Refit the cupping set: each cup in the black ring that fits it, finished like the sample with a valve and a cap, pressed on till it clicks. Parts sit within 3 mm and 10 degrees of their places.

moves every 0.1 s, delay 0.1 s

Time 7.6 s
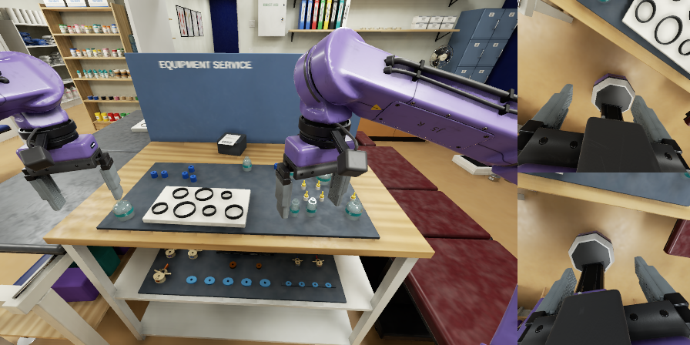C532 R524564320500600500595500531094e599536294 L415570331501600500595499531094e421518247 E483533

hold
R500497500 L500497500
R500491500e500491500 L500491500e500491500
R500483500e500482500 L500483500e500482500
R500474499e500475500 L500474500e500475500
R500469499e499472498 L500469499e501474500
R500470500e499473499 L500470500e501475500
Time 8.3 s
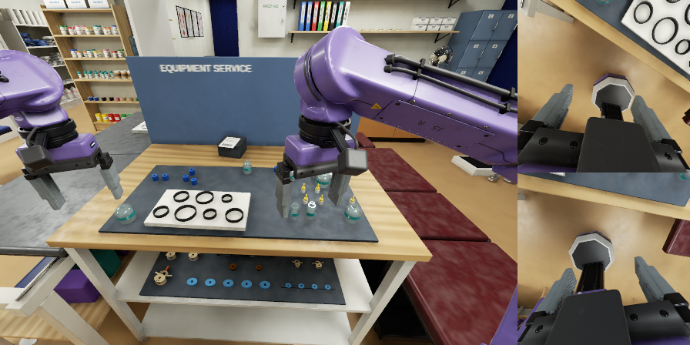C532 R524564320500600500595500531094e599536294 L415570331500600500595500531094e421518247 E483533

R500474500e499474499 L500474500e500475500
R500476500e500475500 L500476500e500475500
R500475500e500475500 L500475500e500475500
R500476500e500476500 L500476500e500475500
R500481500e502479502 L500481500e499476500
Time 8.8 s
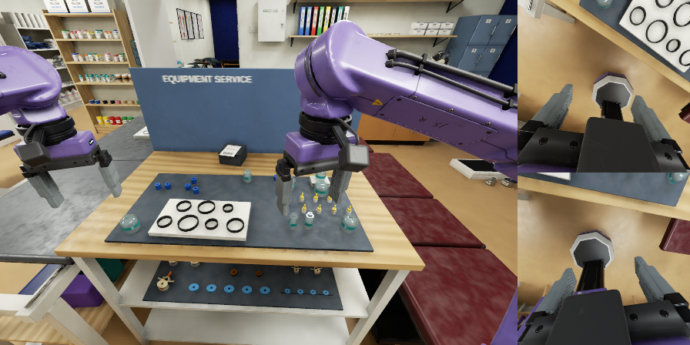C532 R524562320500600500595500531094e598535293 L415569331501600500595500531094e422518247 E483533

Le499484499
R500497500 L500497500
hold
hold
hold
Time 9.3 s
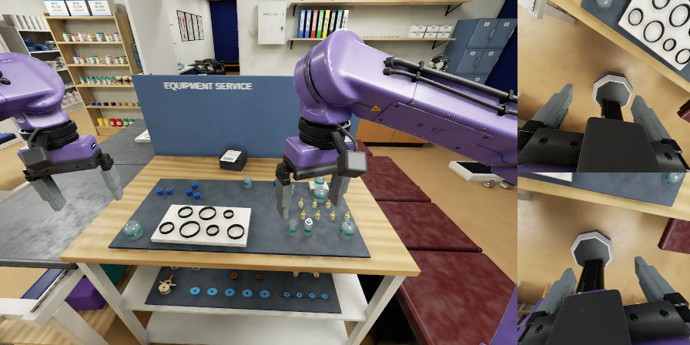C532 R524564320500600500595500531094e599536294 L415570331501600500595499531094e421518247 E483533

hold
B501500498
B503500491
B506500479
R501500501 B509500467
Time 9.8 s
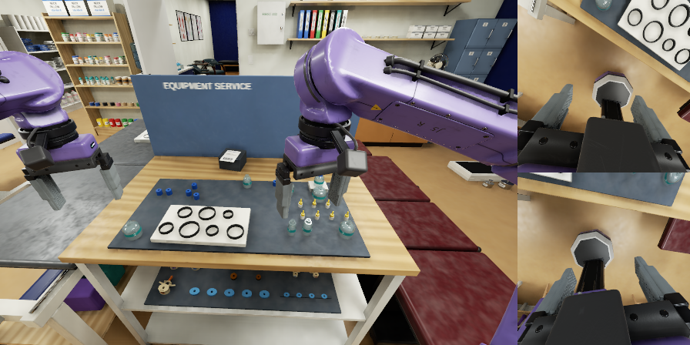C532 R524564320500600500595500531094e599536294 L415570331501600500595499531094e422518248 E483533

L502500502 B512500457
B515499448
R501500500 B518499439
R501500500 B520499432
L501500501 B522499427
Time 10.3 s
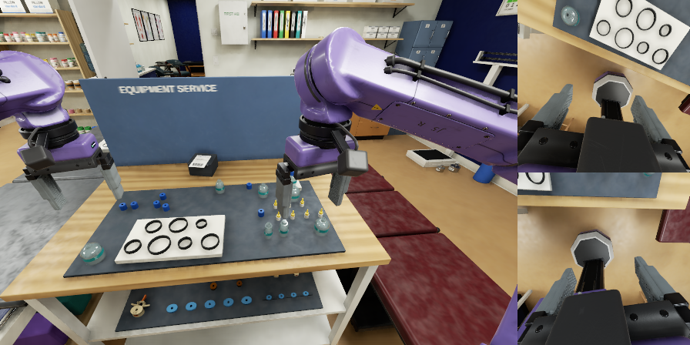C532 R524564320500600500595500531094e599536294 L415570331501600500595499531094e422519248 E483533

B523498421
B524498417
B524498416
B525498417
B524498417
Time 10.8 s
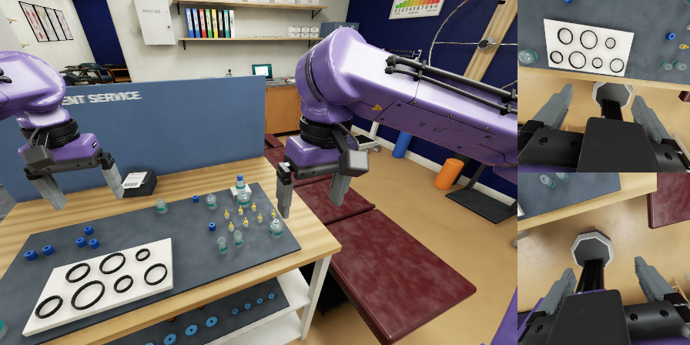C532 R524564320500600500595500531094e599536294 L415570332501600500595500531094e422519248 E483533

B524498420
B522498424
B521498430
B518499437
B516499446
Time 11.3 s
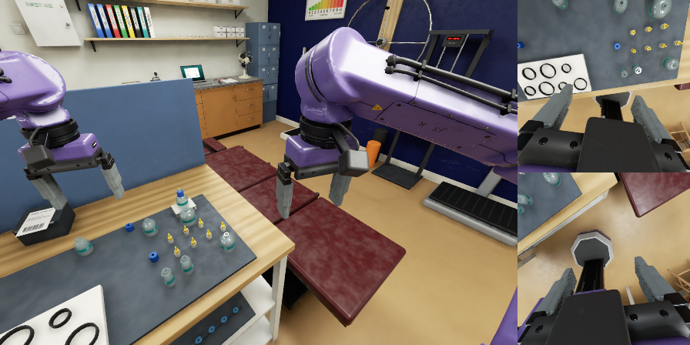C532 R524564320500600500595500531094e599536293 L415570331500600500595500531094e422519248 E483533

B513499455
L499500498 B511499464
B507499476
B504499487
R498499499 L498499498
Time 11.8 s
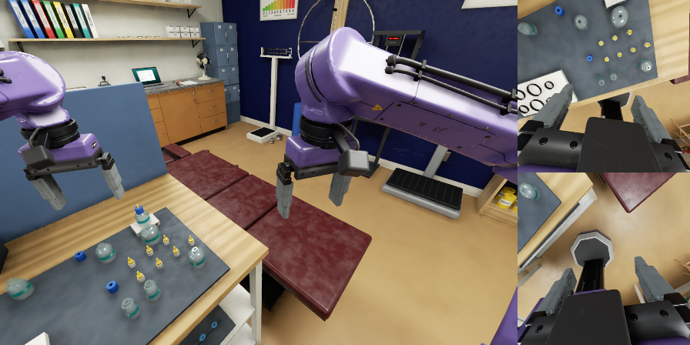C532 R524564320500600500595500531094e599536293 L415570331500600500595500531094e421518247 E483533

hold
hold
hold
hold
B500500500 E502500
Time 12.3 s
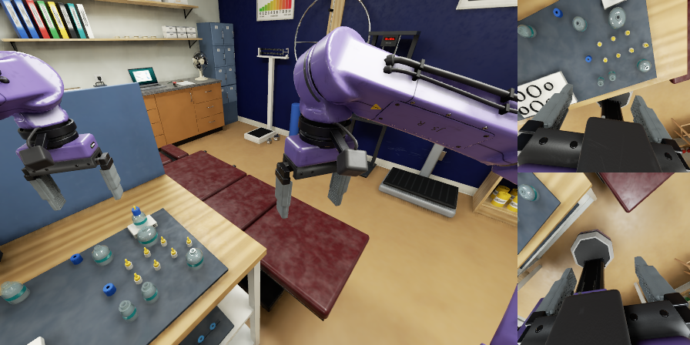C532 R524564320500600500595500531094e599536294 L415570331501600500595499531094e422518248 E483533

E517504
E544511
E579520
E611528
E634534
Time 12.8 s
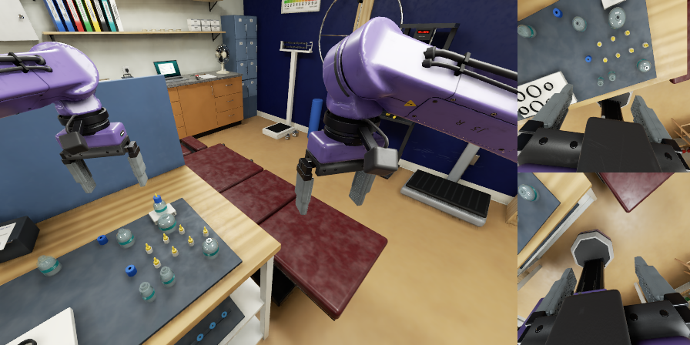C534 R536563317500600500598500518094e607535280 L430569342501600500598499517094e425518259 E490535

E644536
E639535
E621531
E589523
E553513
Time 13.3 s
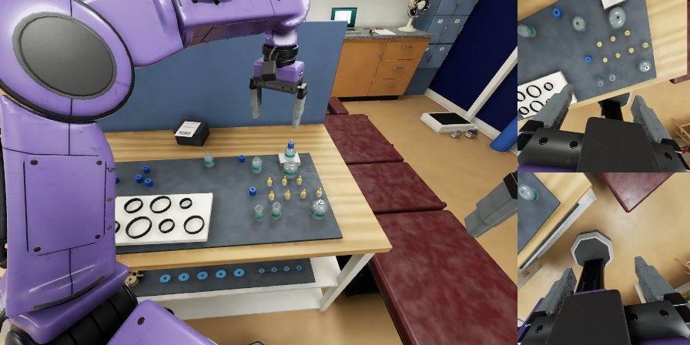C544 R585559276500600500587500450094e616532202 L520566364500600500587500450094e462514302 E530545

hold
hold
hold
hold
hold
hold
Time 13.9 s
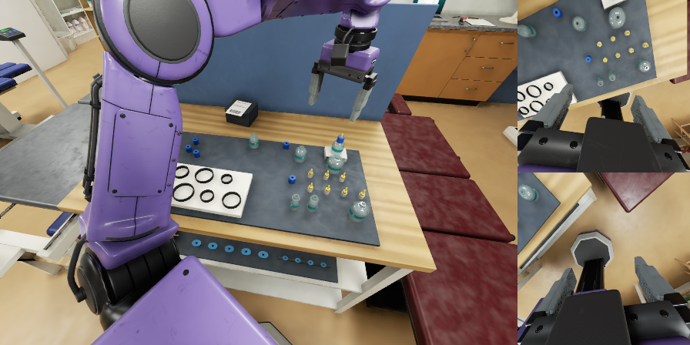C547 R592558260500600500576500435094e609531183 L544565359500600500576500435094e476513309 E541548

R503504499 L496503504500499500460
R506508497 L492508509500499500460
R513517493500501500500 L484515519500497500460
R519525490500502500500 L477522527500496500486
R527535486500503500500 L470529536500493500500
R531540484500503500500 L466534541500491500500
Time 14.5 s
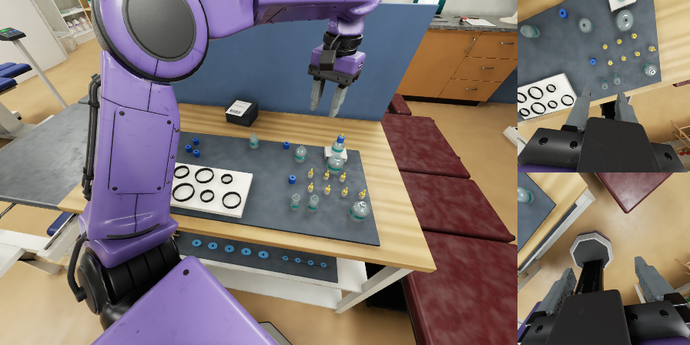C547 R596564258500600500575500434094e611535180 L539569365500600500578500438040e474514312 E541548

R534544483500503500500e513537479 L463536544500490500500
R533545483500503500500e511539480 L462536544500489500500
R530542484500503500500 L463536544501489500500
R525537486499503500500 L463536544501489500500
R518528491499502499500 L463536544501489500500
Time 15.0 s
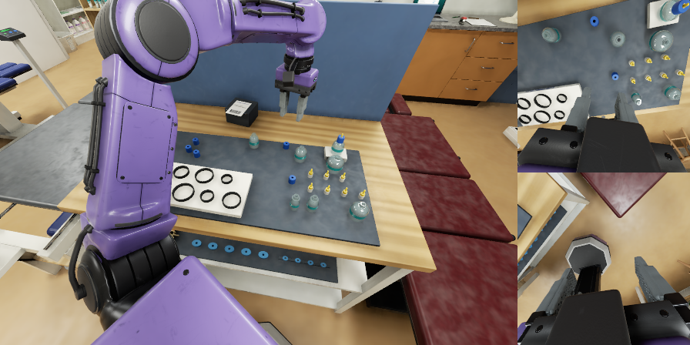C547 R610583251499600501572501431094e616551170 L523585384500600499587499450040e468519321 E541548

R511521495 L462536545500489500500
R505511498 L462537545500489500500
L463536544501490500500e494530525
L466535540501491500500e495531524
L471533535501492500500e497531521
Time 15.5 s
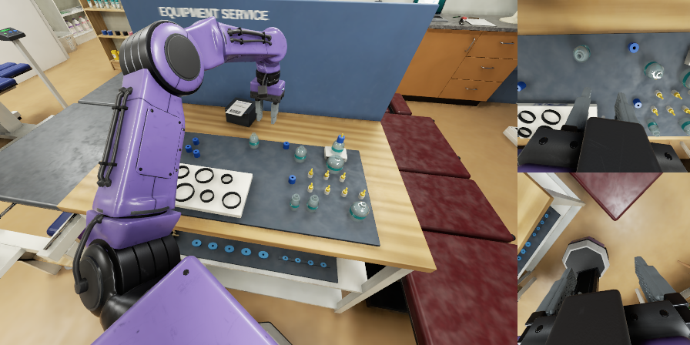C547 R616592248500600500571500429094e616556167 L506602404500600499594499466040e466531332 E541548

L479527526
L487521517501497500500
L495511508
L498504503501499500500
L500500500
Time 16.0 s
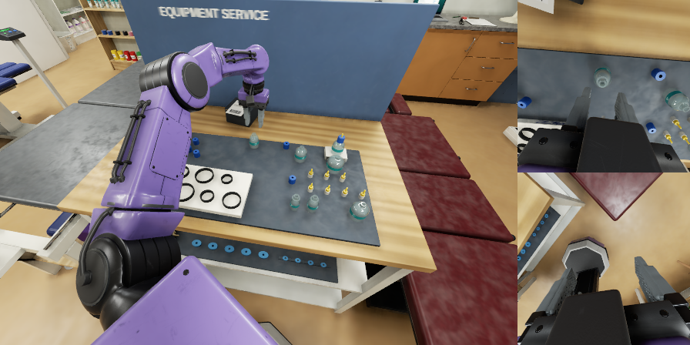C547 R616592248500600500571500429094e616556166 L496614414500600499596499473040e465541339 E541548

hold
hold
L500508500
L499517501
L499525501
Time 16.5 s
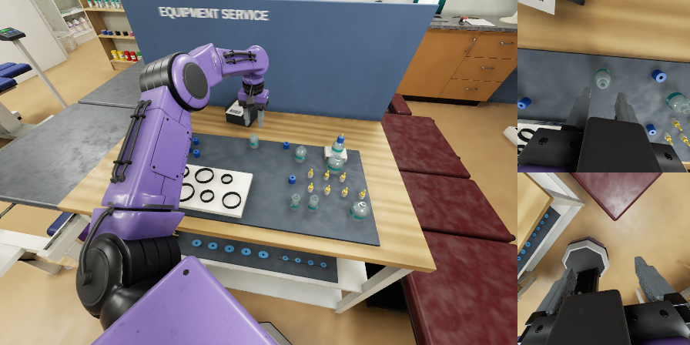C547 R616592248500600500571500429094e616556167 L496615415500600500596500474040e465541339 E541548

L499527501
L500523500
L500517500
L500509500
hold
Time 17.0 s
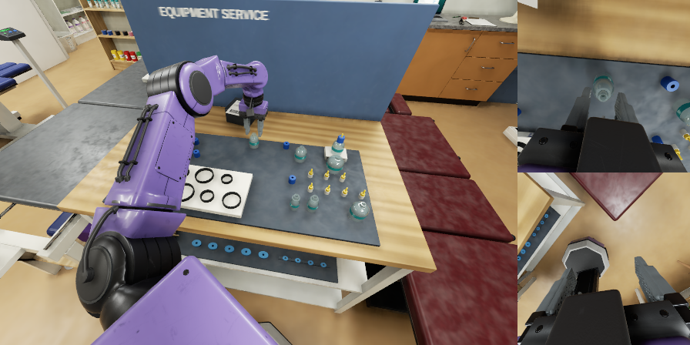C547 R616592248500600500571500429094e616556167 L496625415500600500596500474040e466545340 E541548

hold
hold
L500499500500500500470
hold
hold
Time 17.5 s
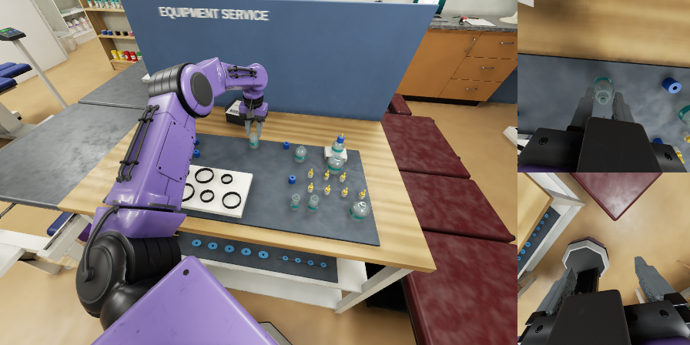C547 R616592248500600500571500429094e616556167 L496626415500600500596500474018e466546341 E541548

hold
L500499499
L500493499500500500493
L499485499
L496476496
L489472492
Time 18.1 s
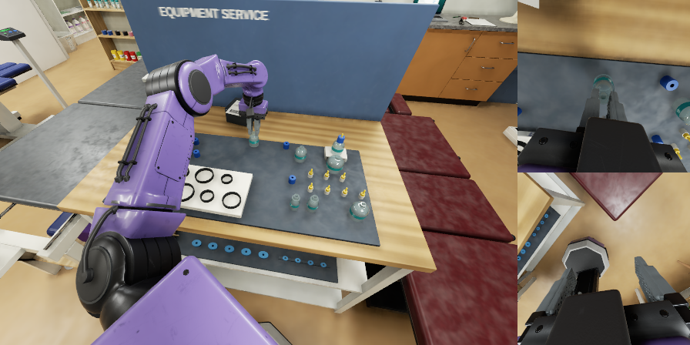C547 R616592248500600500571500429094e616556167 L496623415500600500596500474016e466545340 E541548

L476474481500500501500
L463480471
L454487463e454463473
L450491460e451469471
R499500500 L449496459
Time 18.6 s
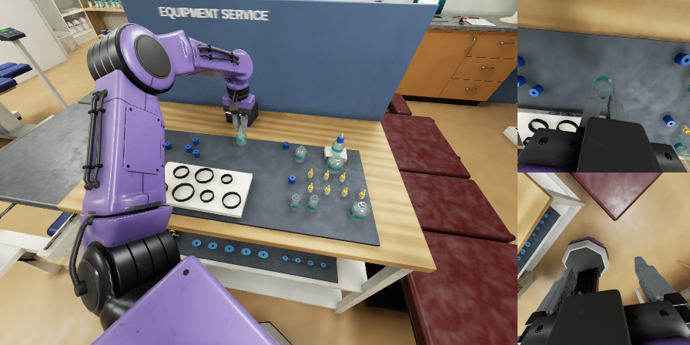C547 R616592248500600500571500429094e616556167 L482613404500600501596500474016e454531332 E541548

L449498459
L449499458e471475463
L449498457e494470460
L448498457e520465459
L448497458e536467462
